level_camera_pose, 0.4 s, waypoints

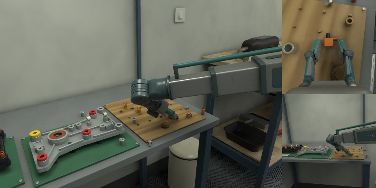R 112 440 833, 51 67 54, 72 0 -69, 38. Base. Camera 464, -1 38 92, 100 1 0
R528610458551567554572500431038 B500500500

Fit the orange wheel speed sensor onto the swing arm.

R528611458551567554573500431000 B499500500
